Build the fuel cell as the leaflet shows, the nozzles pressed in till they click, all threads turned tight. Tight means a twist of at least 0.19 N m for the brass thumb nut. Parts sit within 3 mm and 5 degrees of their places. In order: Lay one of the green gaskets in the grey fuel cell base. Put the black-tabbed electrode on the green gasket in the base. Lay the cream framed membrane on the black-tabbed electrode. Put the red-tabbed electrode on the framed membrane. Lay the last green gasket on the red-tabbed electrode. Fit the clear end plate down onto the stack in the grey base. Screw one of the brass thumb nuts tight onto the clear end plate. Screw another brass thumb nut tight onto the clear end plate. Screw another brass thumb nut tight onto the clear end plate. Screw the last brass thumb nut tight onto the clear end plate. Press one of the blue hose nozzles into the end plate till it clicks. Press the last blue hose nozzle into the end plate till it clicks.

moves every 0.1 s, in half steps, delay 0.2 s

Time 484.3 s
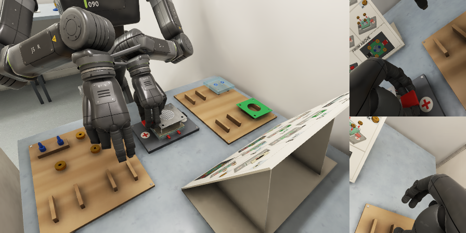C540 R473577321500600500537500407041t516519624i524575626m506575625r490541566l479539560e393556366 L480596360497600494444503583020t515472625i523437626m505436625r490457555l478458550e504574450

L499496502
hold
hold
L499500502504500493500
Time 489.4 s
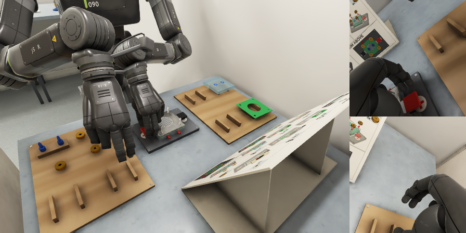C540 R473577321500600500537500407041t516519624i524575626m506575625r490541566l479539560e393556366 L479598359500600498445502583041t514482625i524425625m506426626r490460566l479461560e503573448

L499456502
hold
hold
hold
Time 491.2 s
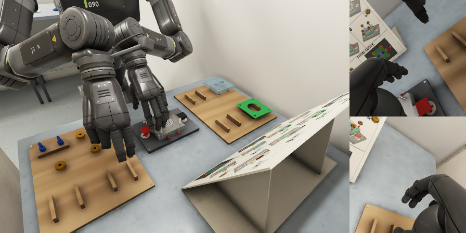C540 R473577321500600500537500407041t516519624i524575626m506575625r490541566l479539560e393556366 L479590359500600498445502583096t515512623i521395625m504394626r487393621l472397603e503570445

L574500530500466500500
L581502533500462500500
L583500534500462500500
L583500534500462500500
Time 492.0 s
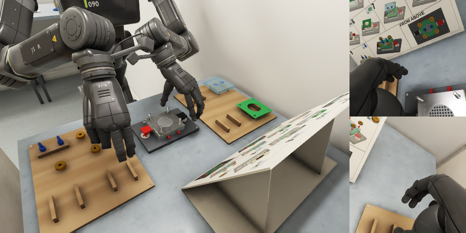C540 R473577321500600500537500407041t516519624i524575626m506575625r490541566l479539560e393556366 L506590370500600498415502552096t515512623i521395625m504394626r487393621l472396602e511572453

L581500533500460500500
L581500533500462500500
L581502533499462497500
L581502533501462498500
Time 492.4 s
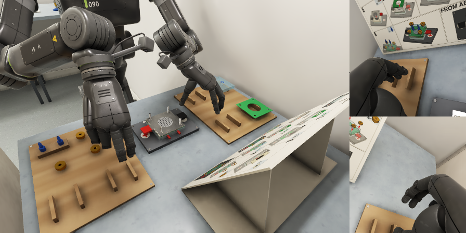C540 R473576321500600500537500407041t516519624i524575626m506575625r490541566l479539560e393556366 L523591376502600498404502527096t515512623i521395625m504394626r487393621l472396602e515572456

L581500533501462498500e523486506
L582500531500462500500
L582500531499462497500
L581502533499462497500
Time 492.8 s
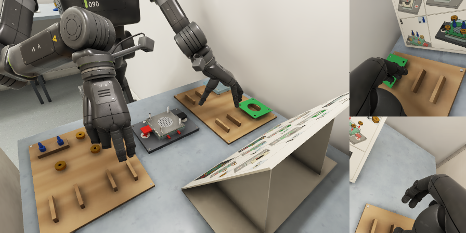C540 R473576321500600500537500407041t516519624i524575626m506575625r490541566l479539560e393556366 L539592382503600499400503501096t515512623i521395625m504394626r487393621l472396602e519570458

L583502534499462497500
L581508533500462500500
L580516532500462500500
L574522530501464498500
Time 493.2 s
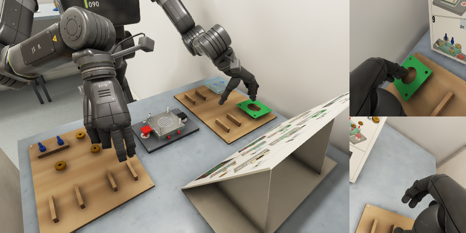C540 R473576321500600500537500407041t516519624i524575626m506575625r490541566l479539560e393556366 L556592388504600500403504474096t515512623i521395625m504394626r487393621l472396602e522568458

L559522523499472497500
L538516516499482497500
L516506508
hold
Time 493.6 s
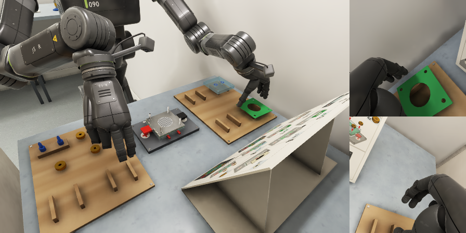C540 R473576321500600500537500407041t516519624i524575626m506575625r490541566l479539560e393556366 L571597394504600501412504452096t515512623i521395625m504394626r487393621l472396602e524564456

L499498502500500500500
L499498502
hold
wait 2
L497498501
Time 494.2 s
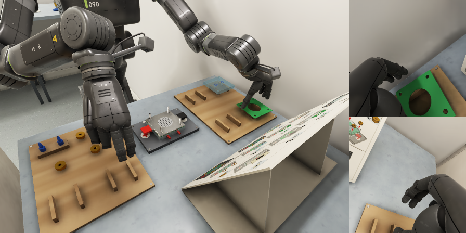C540 R473576321500600500537500407041t516519624i524575626m506575625r490541566l479539560e393556366 L573598395504600501414504449096t515512623i521395625m504394626r487393621l472396602e525564456

hold
L497496501
hold
hold
hold
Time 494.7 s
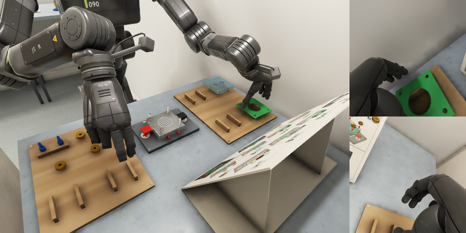C540 R473576321500600500537500407041t516519624i524575626m506575625r490541566l479539560e393556366 L573598395504600501414504449096t515512623i521395625m504394626r487393621l472396602e524564456

L500512500499500502500
L501524498496500502500
L502530501
L501524503499500502500e501500503
L499514502
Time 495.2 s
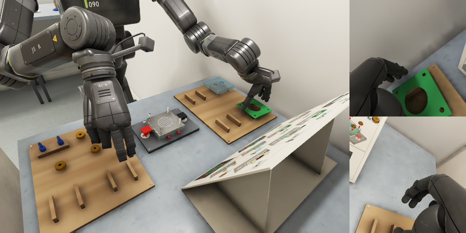C540 R473576321500600500537500407041t516519624i524575626m506575625r490541566l479539560e393556366 L573601394503600499414502449096t515512623i521395625m504394626r487393621l472396602e524564456

L499504502
hold
hold
hold
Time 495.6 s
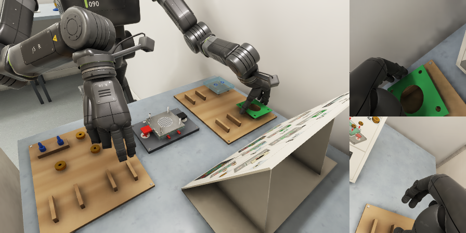C540 R473576321500600500537500407041t516519624i524575626m506575625r490541566l479539560e393556366 L574604394502600500414502449096t515512623i521395625m504394626r487393621l472396602e524564456

Lt500496501i500505501m500505500r500506500l500503502
hold
Lt500495501m500504500r500506500l501504502
Lt500495501i500497499m500504500r500506500l501504502
Lt500498501i500493498m500504500r500506500
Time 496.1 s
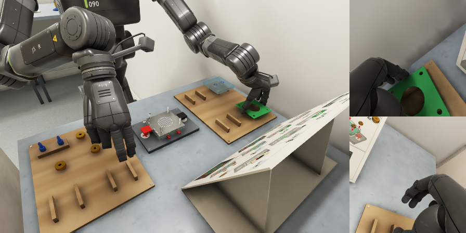C540 R473576321500600500537500407041t516519624i524575626m506575625r490541566l479539560e393556366 L574604394502600500414502449093t515509624i521403627m504398626r488399621l472398604e524564456

Lm500504499r500506500
Lm500505500r500501500l500502501
Lt500499500m500505500l500503501
Lt500497501i500501500m500501500r500501500l500502501
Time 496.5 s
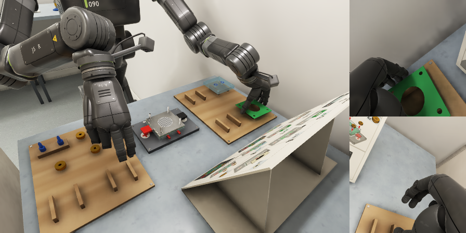C540 R473576321500600500537500407041t516519624i524575626m506575625r490541566l479539560e393556366 L574604394502600500414502449094t515509624i521397625m504404625r487404621l472403606e524564456

Lt500492502i500503501m500501500
Lt500486503i500505501m500502500r500502501
Lt500485503i500503501m500504500
Lt499487502i500503501m500506500r500504501
Lt499489502m500507500r500503500
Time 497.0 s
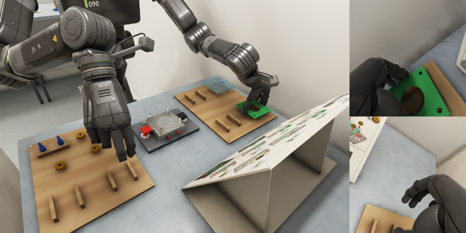C540 R473576321500600500537500407041t516519624i524575626m506575625r490541566l479539560e393556366 L574604394502600500414502449090t515506625i521401626m504403625r487404621l472404607e524564456

hold
hold
L499496502t498489502r501503500
L499492502
L499488502
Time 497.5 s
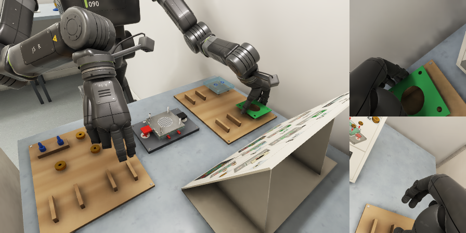C540 R473576321500600500537500407041t516519624i524575626m506575625r490541566l479539560e393556366 L574604394502600500414502449089t516506625i521401626m504403625r487404621l472404607e524564456

L499480502
L499464502499508497500
L497448501499516497500
L490440501501526498500
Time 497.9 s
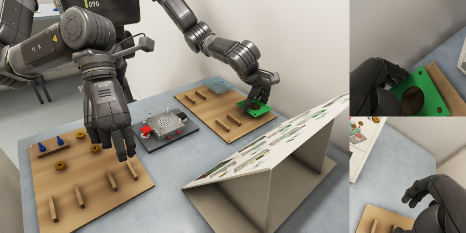C540 R473576321500600500537500407041t516519624i524575626m506575625r490541566l479539560e393556366 L574601394503600500414502449088t515506625i521402627m504403625r488404621l472404607e524564456

L481442497501534498500
L458460491501538498500
L435480482501540498500r500503501
L421494478501540498500
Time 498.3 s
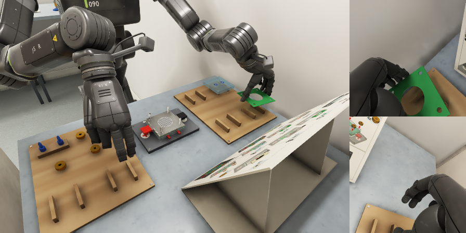C540 R473576321500600500537500407041t516519624i524575626m506575625r490541566l479539560e393556366 L571590394504600499406504467088t515506625i521402627m504403625r488404621l472404607e527564460

L415498476500542500500e491520513
L413500475499540502500e491518510
L415500476500540500500e488516507
L415500476500540500500e486514503
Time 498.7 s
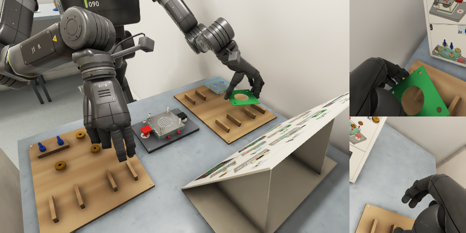C540 R473577321500600500537500407041t516519624i524575626m506575625r490541566l479539560e393556366 L555589389505600498400505495088t515506625i521402627m504403625r488405622l472404607e526568463

L415498476500540500500t500489502r500501500
L414498478499540502500t501493500i500502500m500501500r500500499l500501500
L412500477499542502500
L415500476500542500500t501509497i500496498m500505500r500504500l500502501
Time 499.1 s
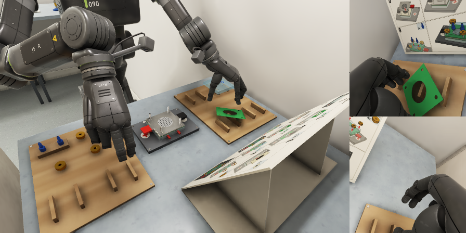C540 R473576321500600500537500407041t516519624i524575626m506575625r490541566l479539560e393556366 L538590384504600497403505522074t514495627i521404627m504409625r488407622l472404607e523571464

L416500477500540500500t500508498i500499498r500505500l500506502
L445498485500524500500t500504498m500505500r500505500l500511502
L477498494499510502500t500498499i500504499m500505500r500505500l500508501
Lt500496500i500505500m500505500r500505500l500506500
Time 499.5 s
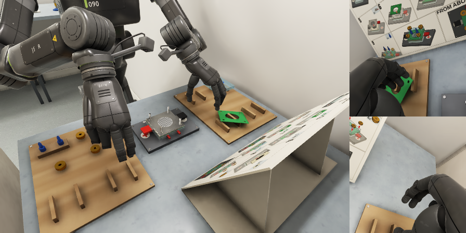C540 R473576321500600500537500407041t516519624i524575626m506575625r490541566l479539560e393556366 L522590379503600496412505548076t515500625i521404625m504413625r488411621l473410609e520573463

L502498504t500494500i500506500m500505500r500505500l500505500
Lt500494500i500507500m500505500r500505500l500506500
Lt500495500i500506500m500505500r500505500l500506500
Lt500495500i500506500m500505500r500505500l500505500
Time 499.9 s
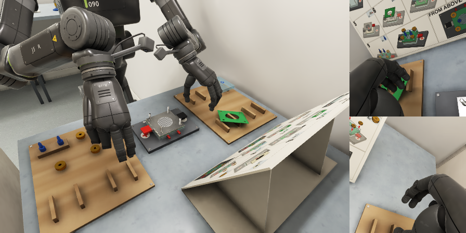C540 R473577321500600500537500407041t516519624i524575626m506575625r490541566l479539560e393556366 L521590378503600496413505550064t515494624i521410625m504419625r488417621l473419609e519574463

L499498502t500495500i500506500m500505500r500505500l500506500
Lt500495500i500506500m500505500r500505500l500505500
Lt500495500i500505500m500505500r500505500l500505500
Lt500495500i500505500m500505500r500505500l500505500
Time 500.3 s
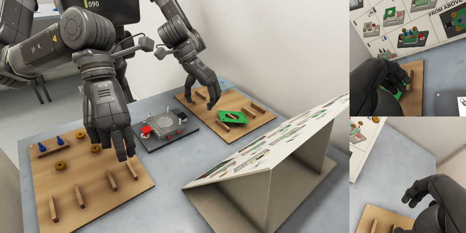C540 R473576321500600500537500407041t516519624i524575626m506575625r490541566l479539560e393556366 L521590378503600496413504550049t515487624i521419625m504426625r488424622l472428609e519574463

Lt500495500i500505500m500505500r500505500l500505500
Lt500495500i500505500m500505500r500505500l500505500
Lt500495500i500504500m500505500r500505500l500505500
Lt500495500i500504500m500505500r500505500l500505500
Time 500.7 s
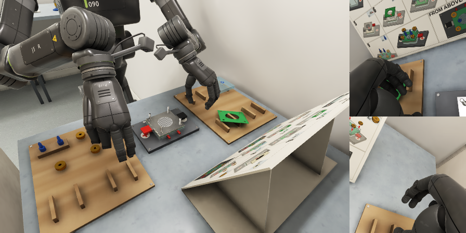C540 R473576321500600500537500407041t516519624i524575626m506575625r490541566l479539560e393556366 L521590378503600496413504550039t515482624i521425625m504432625r488430622l472433609e519574463

Lt500495500i500504500m500505500r500505500l500505500
Lt500495500i500504500m500505500r500505500l500505500
Lt500495500i500504500m500505500r500505500l500505500
Lt500495500i500504500m500505500r500505500l500505500
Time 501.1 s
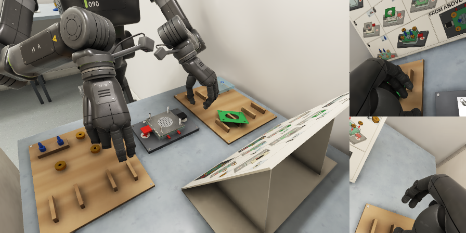C540 R473576321500600500537500407041t516519624i524575626m506575625r490541566l479539560e393556366 L521590378503600496413504550027t515476624i521430625m504438625r488436622l472440609e519574463

Lt500495500i500504500m500505500r500505500l501505500
Lt500495500i500504500m500505500r500505500
Lt500495500i500504500m500505500r500505500
Lt500495500i500504500m500504500r500505500l500501500
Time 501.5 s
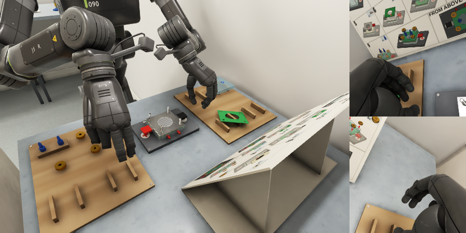C540 R473576321500600500537500407041t516519624i524575626m506575625r490541566l479539560e393556366 L521590378503600496413504550015t515470624i521435625m504445625r488443622l472446609e519574463

Lt500495500i500504500r500504500
Lt500495500i500504500
Lt500495500i500504500
L502498504t500502500i500501500m500491500r500492500l500492500
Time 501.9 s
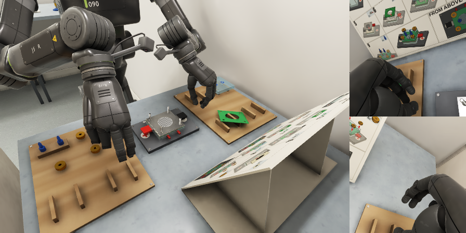C540 R473576321500600500537500407041t516519624i524575626m506575625r490541566l479539560e393556366 L521590378503600496413504550004t515464624i521440625m504449625r488448622l473447609e519574463

L514498507500504500500t500509500i500494500m500486500r500485500l500488500
L528500509500506500500t499515500i500487500m500483500r500482500l499484500
L535500512502506501500t500518500i500483500m500484500r500482500l500484500
L533500512502506501500t500518500i500482500m500482500r500483500l499483501
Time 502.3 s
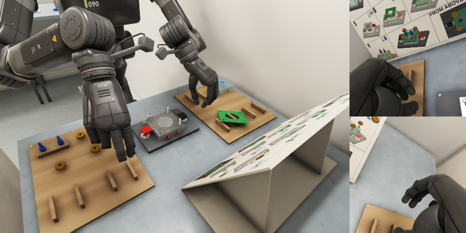C540 R473576321500600500537500407041t516519624i524575626m506575625r490541566l479539560e393556366 L522590379503600496414505551013t515467625i521439625m504439625r488438622l472438609e520573464

L520498509t500518500i500483500m500482500r500483500l500481500
Lt500518500i500483500m500482500r500483500l501481497
Lt500518500i500483500m500482500r500483500l501484495
Lt500518499i500483500m500483500r500486499l501490496
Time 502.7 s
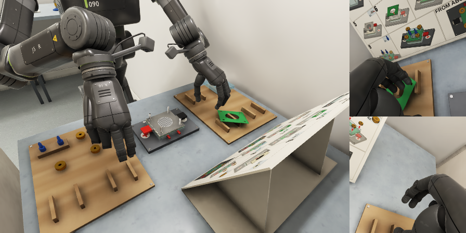C540 R473576321500600500537500407041t516519624i524575626m506575625r490541566l479539560e393556366 L528590381502600497416503554059t515490625i521416625m504416625r488415622l471413610e523573467

Lt500514498i500488499m500486500r500489500l499489494
L502498504i500493499r500492500
L511498505500502500500r500494500
L520500509500506500500
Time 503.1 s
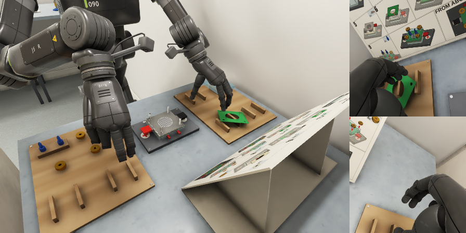C540 R473576321500600500537500407041t516519624i524575626m506575625r490541566l479539560e393556366 L528590381502600497416504554096t515511623i521395625m504395626r488397622l472400605e523573467

L527500511500506500500r500499500
L525500510500506500500
L517498507
L505498503
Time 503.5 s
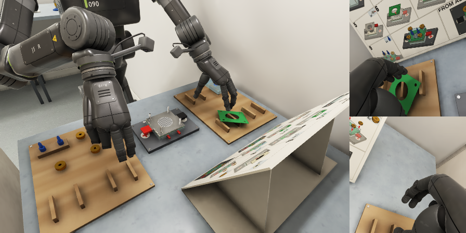C540 R473576321500600500537500407041t516519624i524575626m506575625r490541566l479539560e393556366 L533591382502600497418504557096t515513623i521394624m504394626r488393622l472399604e526572470

hold
hold
L516500506502502501500
L531500511502506501500
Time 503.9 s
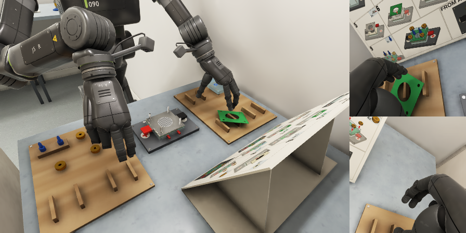C540 R473576321500600500537500407041t516519624i524575626m506575625r490541566l479539560e393556366 L533591382502600497418504557096t515513623i521394624m504394626r488393622l472399604e526572471

L528498512
hold
hold
hold
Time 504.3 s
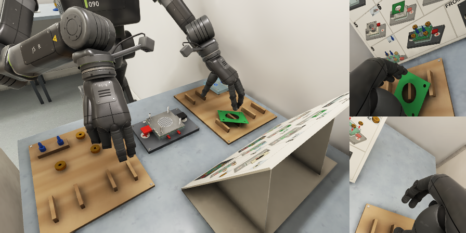C540 R473576321500600500537500407041t516519624i524575626m506575625r490541566l479539560e393556366 L538591384501600498420502560096t515513623i521394624m504394626r488393622l472399604e528571473

hold
Le482516495
Le457534488
Le439544483
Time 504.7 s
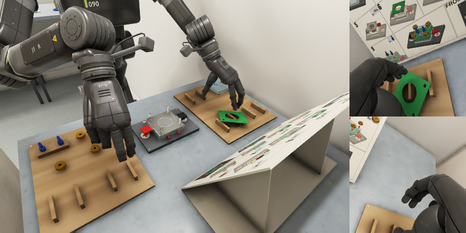C540 R473576321500600500537500407041t516519624i524575626m506575625r490541566l479539560e393556366 L538591384502600498420503559096t515513623i521394624m504394626r488393622l472399604e528571473

Le434540480
Le431536477
Le435530478
hold
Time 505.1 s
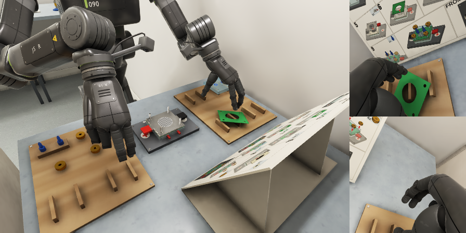C540 R473576321500600500537500407041t516519624i524575626m506575625r490541566l479539560e393556366 L538591384501600498420502560096t515513623i521394624m504394626r488393622l472399604e518579471

hold
L502498501
hold
hold
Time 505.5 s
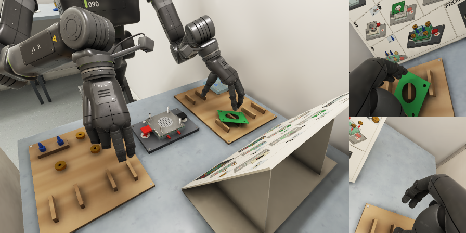C540 R473577321500600500537500407041t516519624i524575626m506575625r490541566l479539560e393556366 L538591384501600498420502560096t515513623i521394624m504394626r488393622l472399604e510582468

L520498509500504500500
L545500516502510501500e533490520
L571502524502514501500e546484529
L580504528502516501500
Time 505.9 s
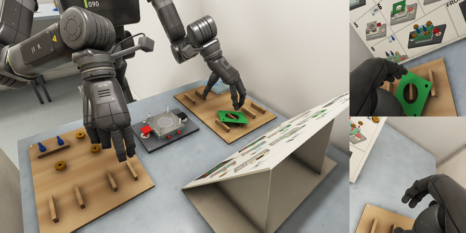C540 R473576321500600500537500407041t516519624i524575626m506575625r490541566l479539560e393556366 L540591384501600498421502561096t515513623i521394624m504394626r488393622l472399604e510582468

L573502525502514501500
L553500519502510501500
L529498510
L509498504500502500500
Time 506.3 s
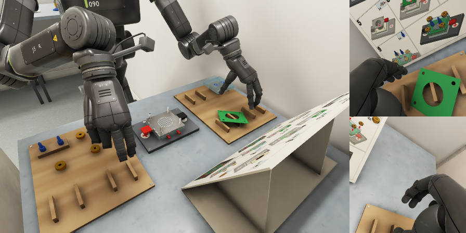C540 R473576321500600500537500407041t516519624i524575626m506575625r490541566l479539560e393556366 L555592389500600500427500569096t515513623i521394624m504394626r488393622l472399604e519579474

hold
hold
hold
L494502498494488501500
L492506494489476502500
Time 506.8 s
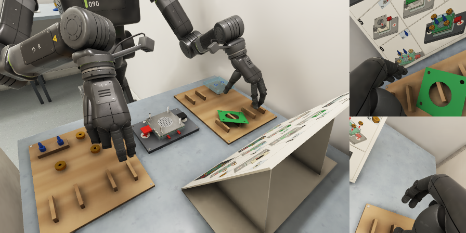C540 R473576321500600500537500407041t516519624i524575626m506575625r490541566l479539560e393556366 L557592390500600500428500570096t515513623i521394624m504394626r488393622l472399604e521578475

L488508492488468504500
L487508491488466504500
L487508491486466503500
L487508491486468503500
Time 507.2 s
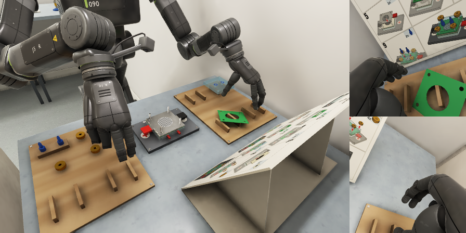C540 R473576321500600500537500407041t516519624i524575626m506575625r490541566l479539560e393556366 L556594388498600493418503557096t515513623i521394624m504394626r488393622l472399604e516581473

L490508491486468503500e483508493
L490508491486468503500e495502497
L488510492488468504500e492502494
L488510492488468504500e488502492
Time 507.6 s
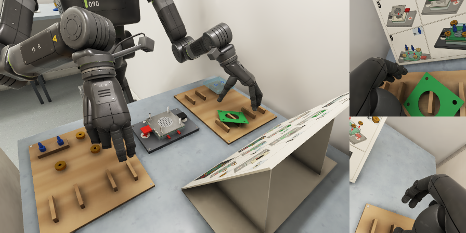C540 R473576321500600500537500407041t516519624i524575626m506575625r490541566l479539560e393556366 L554596385499599483407505537096t515513623i521394624m504394626r488393622l472399604e512583472

L487508491488468504500e494500491
L488508492488470504500e502498494
L493502496492480502500e502498497
hold
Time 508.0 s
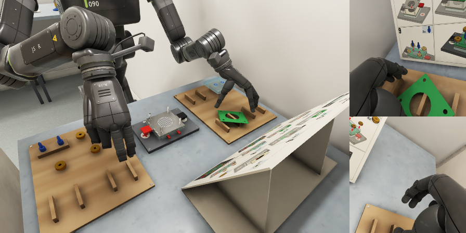C540 R473576321500600500537500407041t516519624i524575626m506575625r490541566l479539560e393556366 L552598383501597476402505517096t515513623i521394624m504394626r488393622l472399604e510583471

hold
L499498502
hold
L498506499e506498502
L500522493e514494505
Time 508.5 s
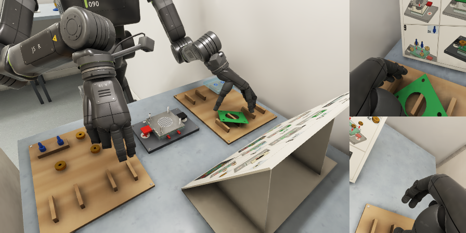C540 R473576321500600500537500407041t516519624i524575626m506575625r490541566l479539560e393556366 L551598382502596472400505508096t515513623i521394624m504394626r488393622l472399604e510583471

L501534491502500501500e517492504
L501534491
L499524494
L498510499
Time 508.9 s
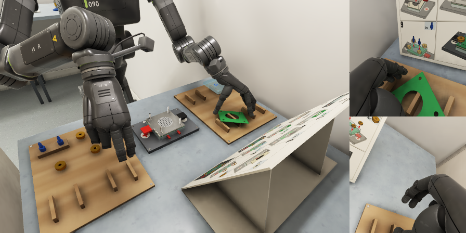C540 R473576321500600500537500407041t516519624i524575626m506575625r490541566l479539560e393556366 L551602381502596473400505508096t515513623i521394624m504394626r488393622l472399604e512582471

hold
L499498502
hold
Lt500497501i500503501m500503500r500503500l500504502
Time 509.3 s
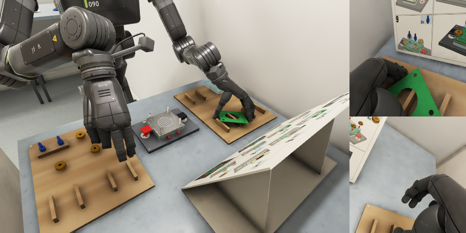C540 R473576321500600500537500407041t516519624i524575626m506575625r490541566l479539560e393556366 L551606380502596473400504508096t515513623i521394624m504394626r488393622l472399604e512582471

Lt500495501i500505501m500505499r500505500l500505503
Lm500504500l500505503
Lt500495501i500506500m500505500r500504500l500504502
Lt500494500i500505500m500505500r500504500l500504502
Lt500494500i500505500m500505500r500504500l500505502
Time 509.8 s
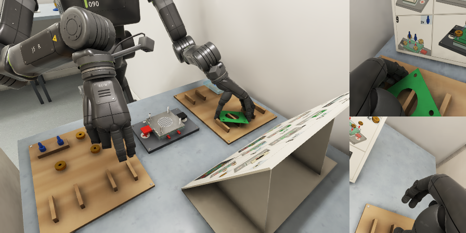C540 R473576321500600500537500407041t516519624i524575626m506575625r490541566l479539560e393556366 L551605380502596473400504508094t515508624i521400625m504398625r488398622l473405607e512582471

Lt500499500i500499500m500501500r500504500
Lt500494502i500504501m500501500r500506500l500498499
Lt500488502i500507501m500502500r500501500
Lt500483502i500508501m500503500r500501500
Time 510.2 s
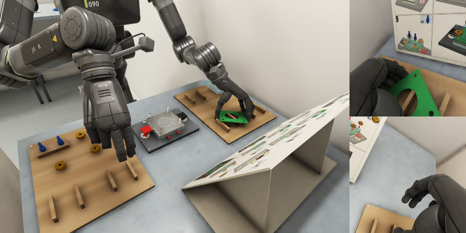C540 R473576321500600500537500407041t516519624i524575626m506575625r490541566l479539560e393556366 L551606380502596473400504508090t515507624i521401625m504402625r488402622l473410609e512582471

hold
Lt499486502i500508501m500504500
Lr500503501
hold
hold
